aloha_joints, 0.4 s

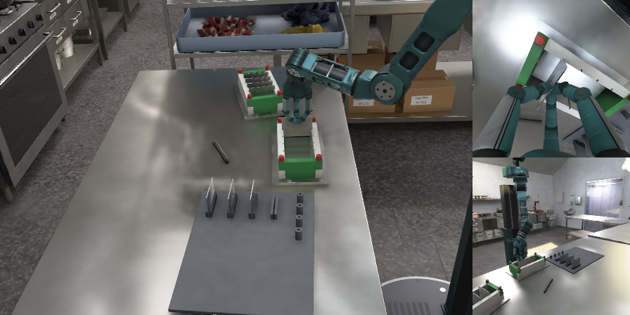R joints 28 21 80 -36 -78 -119, 455 -275 113, 2 -4 -100, -3 100 -4, 0, tips 0 -10 152, 6 3 151, -6 3 152. Torso joints 830. Base. Camera 490 1200 953, 9 -83 -55, -100 -7 -6
[0.487, 0.362, 1.393, -0.634, -1.367, -2.072, 0.00, 0.000, -0.010, 0.152, 0.006, 0.003, 0.151, -0.006, 0.003, 0.152, 0.830, 0.000, 0.000, 0.000]

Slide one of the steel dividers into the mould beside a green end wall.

[0.487, 0.361, 1.355, -0.640, -1.336, -2.048, 0.00, 0.000, 0.002, 0.145, -0.009, -0.005, 0.142, 0.009, -0.005, 0.141, 0.830, 0.000, 0.000, 0.000]
